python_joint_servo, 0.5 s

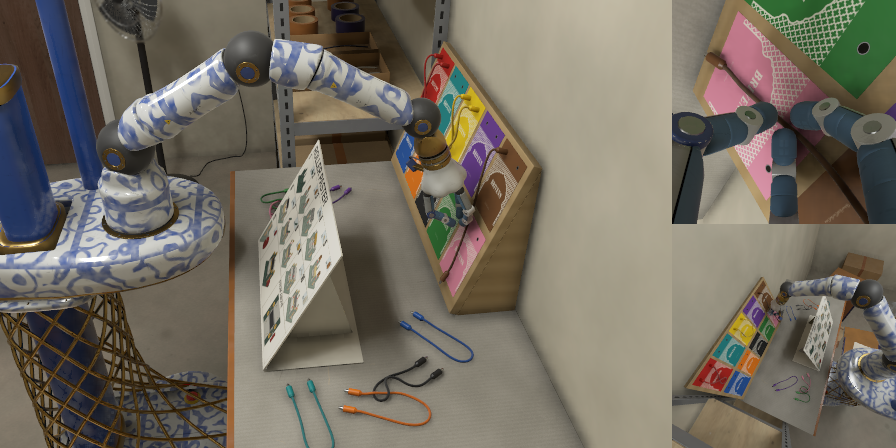R joints 19 48 13 70 -8 41 -7, 717 -118 175, 37 0 -93, 93 1 37, 11, tips 0 -14 145, 12 7 145, -11 6 145. Torso joints 585. Base. Camera 334 -1228 963, 10 81 -57, 99 -12 -1
arm.servo_j([0.335, 0.836, 0.227, 1.230, -0.140, 0.715, -0.130])
arm.gripper.move(0.011)
arm.move_thumb(0.000, -0.014, 0.145)
arm.move_index(0.012, 0.007, 0.145)
arm.move_middle(-0.011, 0.006, 0.145)
torso.move(0.585)
base.move(0.000, 0.000, 0.000)

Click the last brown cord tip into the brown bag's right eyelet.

arm.servo_j([0.341, 0.856, 0.218, 1.322, -0.145, 0.605, -0.130])
arm.gripper.move(0.010)
arm.move_thumb(0.000, -0.015, 0.146)
arm.move_index(0.013, 0.007, 0.147)
arm.move_middle(-0.013, 0.008, 0.147)
